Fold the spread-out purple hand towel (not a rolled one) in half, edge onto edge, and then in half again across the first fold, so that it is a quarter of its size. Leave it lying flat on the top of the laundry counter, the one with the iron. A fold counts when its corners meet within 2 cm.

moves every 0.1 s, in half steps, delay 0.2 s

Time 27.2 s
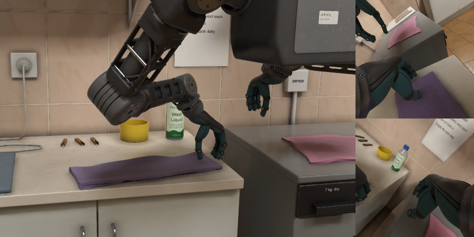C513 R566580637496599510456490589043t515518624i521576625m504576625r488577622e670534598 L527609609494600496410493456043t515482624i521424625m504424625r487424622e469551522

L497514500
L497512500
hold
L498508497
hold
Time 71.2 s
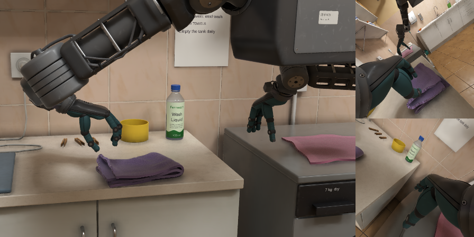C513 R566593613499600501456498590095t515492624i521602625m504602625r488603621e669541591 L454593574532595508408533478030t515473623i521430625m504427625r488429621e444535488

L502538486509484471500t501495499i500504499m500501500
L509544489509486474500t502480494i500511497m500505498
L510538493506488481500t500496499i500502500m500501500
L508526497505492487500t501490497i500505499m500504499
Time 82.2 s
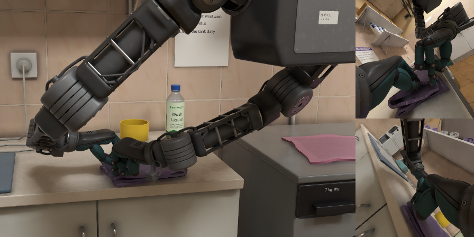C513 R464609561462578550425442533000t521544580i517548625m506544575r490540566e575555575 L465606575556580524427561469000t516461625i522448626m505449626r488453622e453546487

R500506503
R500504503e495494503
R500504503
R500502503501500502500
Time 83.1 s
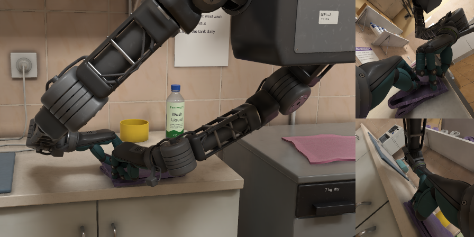C513 R464612562462577551425442532000t521544580i517548625m506544575r490540566e573554575 L465606575556580524427561469000t516461625i522448626m505449626r488453622e453546487

hold
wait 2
R500502500 L499498498
L496498498
R500502500 L490496497
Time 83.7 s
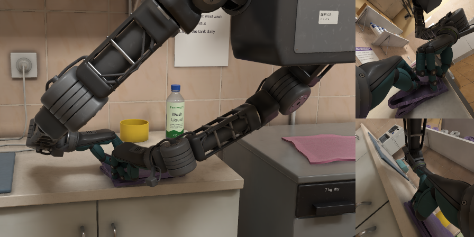C513 R464612562462577551425442532000t521544580i517548625m506544575r490540566e573554575 L465606575556580524427561469000t516461625i522448626m505449626r488453622e453546487

R501502502 L488496497
L488496497
R500502503 L488496497
L490496497
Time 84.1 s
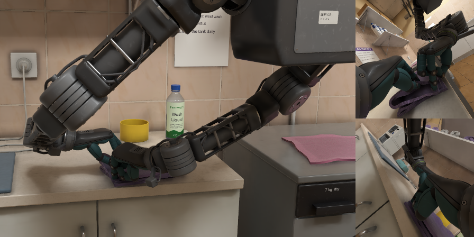C513 R464612563462577551425442532000t521544580i517548625m506544575r490540566e573554575 L463605575556580524427561469000t516461625i522448626m505449626r488453622e453546487

L493496497
R500502500
L500500500
hold
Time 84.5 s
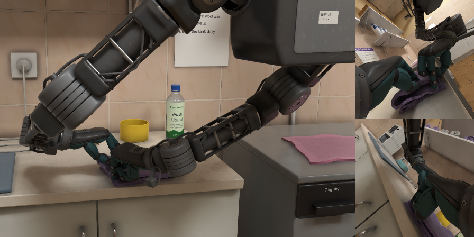C513 R464612563462577551425442532000t521544580i517548624m506544575r490540566e573554575 L461604574556580524427561469000t516461625i522448626m505449626r488453622e452545487

R501502502
hold
R501502502
R502502503
R505502504i500499499e512508499
R505502504e515510497
Ri500498499
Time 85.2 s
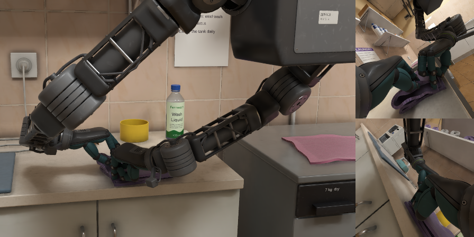C513 R464612563461577551425442532000t521544580i517548625m506544575r490540566e573554575 L461604574556580524427561469000t516461625i522448626m505449626r488453622e452545487

R502500499i501494498
R499492496i501493498
R500484490i501492497
R503476483i501496498
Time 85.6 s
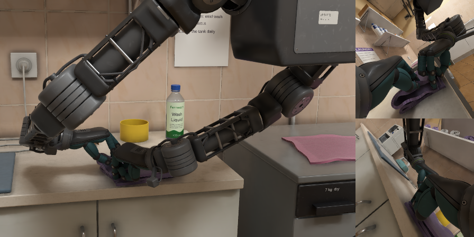C513 R465612563462577551425442532000t521544580i517547624m506544575r490540566e575555575 L461604574556580524427561469000t516461625i522448626m505449626r488453622e452545487

R507468475e513510493
R520462463i499505502e526520489 L500502500
R535460456i499507503e538526485 L500506500
R541468458500500500500e545528480 L502508499
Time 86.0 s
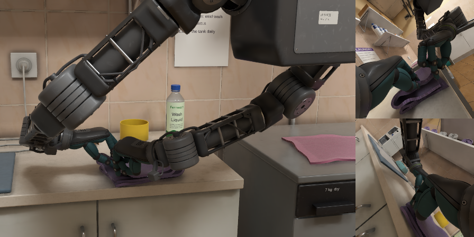C513 R466606559462577551425442532000t521544580i519541622m506544575r490540566e576556574 L461604574556580524427561469000t516461625i522448626m505449626r488453622e452545487

R538478468e543524477 L500508500
R522490482i499500500e526514484
hold
R498500501 L498500501498498501500
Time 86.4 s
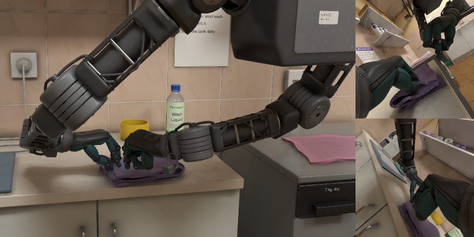C513 R474600551462578550425442532000t521544580i518548624m506544575r490540566e585562570 L461606574556579524427561469000t516461625i522448626m505449626r488453622e453546488

Ri500501500
L502502499500500500500
Ri500500501
L500500500
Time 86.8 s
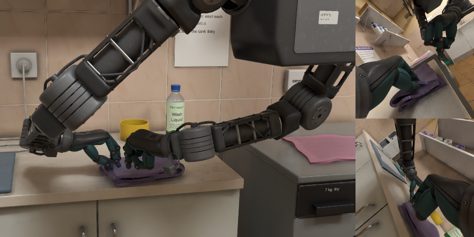C513 R474600550462577550425442532000t521544580i517548624m506544575r490540566e586562570 L461606574555580524427560468000t516461625i522448626m505449626r488453622e453546487

Lt505459476i496527486
Lt503469484i497519491m500507495r499496500
Lt500492495i499501497m499495498r499489501
Lt499508499i499490499m499487499r500485500
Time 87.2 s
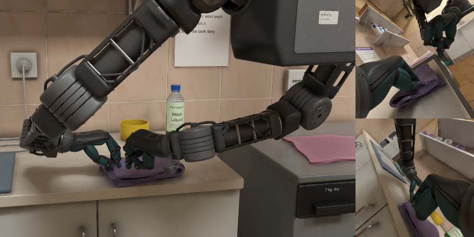C513 R474600550462577550425442532000t521544580i517547624m506544575r490540566e586562570 L461606574556580524427560468000t516461625i522448626m505449626r488453622e453546487

Lt499512500i500485500m499487500r501490499
Lt500514501i499488499m500490501r501492499
Lt500506501i500496500m500497501
Li500501500
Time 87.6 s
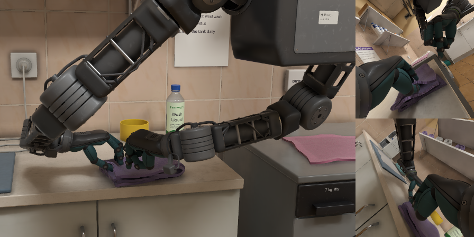C513 R474600550462577550425442532000t521544580i517547624m506544575r490540566e586562570 L461606574555580524427560468018t515469624i521436626m504436625r488438621e453546487

Lt500499500m500501500
L493500497t500499500
L487498495
L474492491
L466484487
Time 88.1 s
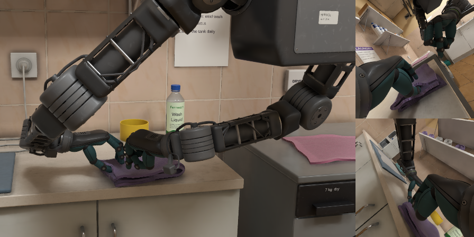C513 R474600550462577550425442532000t521544580i517547624m506544575r490540566e586562570 L461606574556580524427560468022t515472624i521435625m504435625r488435621e453546488

L464470484498500504500
L468456486495500511500
L476442490491502521500e466454460
L484434494488502528500
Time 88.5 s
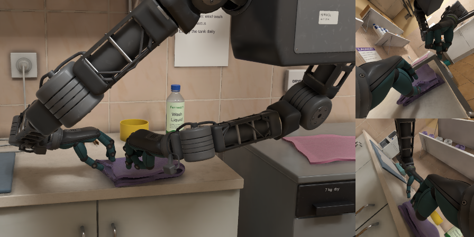C513 R474600550462577550425442532000t521544580i517547624m506544575r490540566e586562570 L454602571555580523426559468021t515471624i521435625m504435625r488435621e451543486

L493440497490500524500
L499456498493500517500
R503500500 L500478500497500510500
L498492501
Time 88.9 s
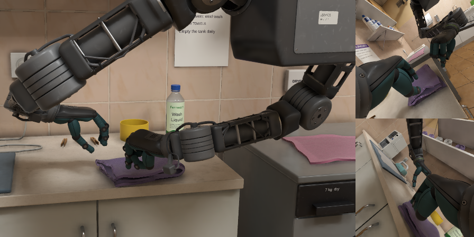C513 R474600550461577550425442532000t521544580i517547624m506544575r490540566e586563570 L450590569540590517417543465021t515471624i521435625m504435625r488435621e444534478

hold
hold
R512490503495502496500e518508494 L500490493498502501500t500506500i500494500m500494500r500494500
R526476506489506495500e538516488 L498478484498504504500t500518500i500482500m500483500r500484501
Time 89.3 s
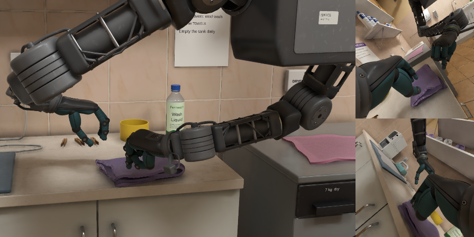C513 R474600550462577550425442532000t521544580i517547624m506544575r490540566e586563570 L450587569536592516415539464021t515471624i521435625m504435625r488435621e443532477

R546462509483508493500 L496464474497504507500t500519500i500481500m500483500r500485501
R557454511480510490500 L496456466496506508500m500487500r500486500
R564450513479512488500 L494450465496508508500
R564450513477512489500 L493450463496508508500m500497500
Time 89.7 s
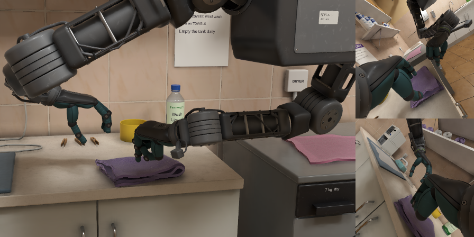C513 R482594552467583544424449541000t521544580i517547624m506544575r490540566e593565569 L449581565533594513413535465055t515488625i521417626m504419626r488420622e442528474

R564448513477512489500 L495450462497506510500
R561450513479512488500 L494450465497506510500
R547462511484510492500e519504499 L496460471497506507500
R532474507488508494500e511502502 L497472482498504504500
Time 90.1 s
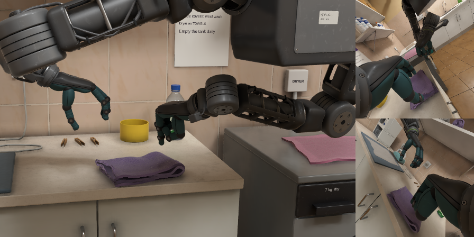C513 R496584554478592532425463555000t521544580i517547624m506544575r490540566e602567569 L448571557526596509409528469062t515492624i521415625m504415625r488414622e439518466

R518486504 L500488493
L500496497
R500500500
hold
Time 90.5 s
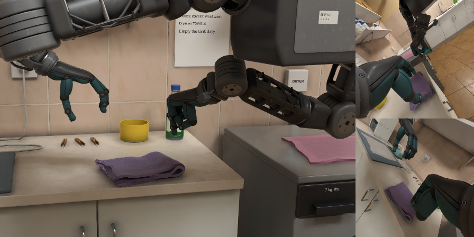C513 R502579556483595526426470560000t521544580i517547624m506544575r490540566e605568569 L447566553524597507408525471062t515492624i521415625m504414625r488414622e438512463

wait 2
Rt500500502i499504501
Rt499499517i498518504m500501511r500499505
Rt497482538i497538504m499509531r499501525
Rt495454540i501548501m498538546r497527550
Rt496450524i504537498m498559536r497555549
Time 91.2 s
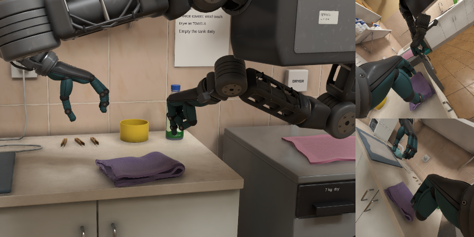C513 R502579556483595526426470560000t521544585i517551625m506543578r490540567e605568569 L447566553524597507408525471062t515492624i521415625m504414625r488414622e438512463

Rt497463505i505524496m499551517r498562526
Rt499483498i504512497m500527502r500534505
Ri502506498m501509499r500517497
Rr500507498
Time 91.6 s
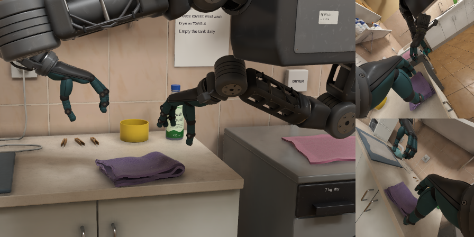C513 R502579556483595526426470560089t516495625i519600626m503598626r487589624e605568569 L447566553524597507408525471062t515492624i521415625m504414625r488414622e438512463

Rm500501500
hold
hold
hold
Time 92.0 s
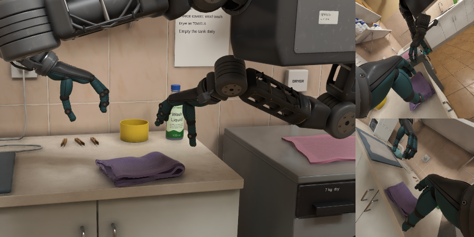C513 R502579556483595526426470560096t515488623i521603625m504606625r487606621e605568569 L447566553524597507408525471062t515492624i521415625m504414625r488414622e438512463

hold
hold
hold
hold
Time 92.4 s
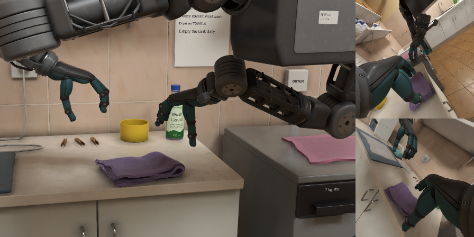C513 R502579556483595526426470560096t515488623i521603625m504606626r487606621e605568569 L447566553524597507408525471062t515492624i521415625m504414625r488414622e438512463

hold
hold
hold
hold
